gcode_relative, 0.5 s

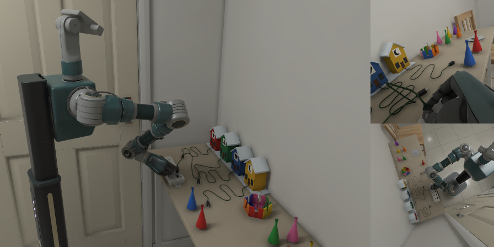R 450 -106 54, 81 -11 -57, -5 -99 13, 0, tips 17 38 124, 16 58 126, 6 45 63, -10 43 57, -22 42 51. Base. Camera -304 -1276 829, 53 77 -37, 83 -56 3

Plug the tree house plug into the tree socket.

G91 G1 X-1.0 Y0.5 Z-5.3
M100 (thumb) 0.3 -3.7 3.0
M100 (index) -0.7 3.6 3.5
M100 (middle) 0.0 -0.1 -1.4
M100 (ring) -1.0 -0.1 -1.2
